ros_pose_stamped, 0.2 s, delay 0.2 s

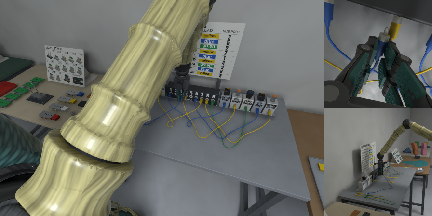R 819 -212 86, 0 0 -100, 0 -100 0, 14. Base. Camera 114 -407 722, 64 30 -70, 37 -93 -7
pose: {position: {x: 0.8194, y: -0.2120, z: 0.0863}, orientation: {x: -1.000, y: -0.002, z: 0.000, w: 0.002}}
gripper: {position: 0.0137}
base: {forward: 0.0000, left: 0.0000, turn_left: 0.000}

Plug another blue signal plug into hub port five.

pose: {position: {x: 0.8250, y: -0.2633, z: 0.0664}, orientation: {x: -1.000, y: -0.009, z: -0.001, w: 0.002}}
gripper: {position: 0.0005}
